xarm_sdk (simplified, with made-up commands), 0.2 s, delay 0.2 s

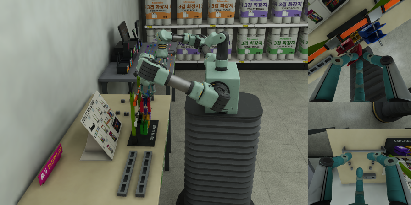R 424 -479 314, 4 5 -100, 44 90 6, 44, tips 0 -30 147, 26 15 147, -26 15 146. L 446 -59 295, 2 -20 -98, 4 -98 20, 12, tips 0 18 147, 11 -6 147, -10 -6 147. Base. Camera 118 1583 1052, 16 -89 -44, -99 -16 -3
right.set_servo_cartesian([423.6, -479.2, 313.7, 176.6, 1.0, 154.0])
right.set_gripper_position(264)
right.move_thumb(0.0, -30.1, 146.8)
right.move_index(25.8, 14.8, 146.5)
right.move_middle(-26.2, 15.2, 146.5)
left.set_servo_cartesian([446.3, -59.3, 295.3, 168.5, -0.6, 2.5])
left.set_gripper_position(75)
left.move_thumb(0.0, 18.4, 146.7)
left.move_index(11.2, -5.8, 147.1)
left.move_middle(-10.0, -6.0, 146.8)
base.move(0.0, 0.0, 0.0)

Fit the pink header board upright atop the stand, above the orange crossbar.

right.set_servo_cartesian([423.4, -479.3, 313.8, 176.6, 1.1, 154.0])
right.move_index(25.9, 14.8, 146.2)
right.move_middle(-26.5, 15.5, 146.5)
left.set_servo_cartesian([442.2, -53.2, 306.0, 177.1, -12.0, -7.9])
left.set_gripper_position(94)
left.move_thumb(0.0, 16.7, 146.7)
left.move_index(13.7, -7.6, 147.1)
left.move_middle(-14.2, -8.4, 146.8)
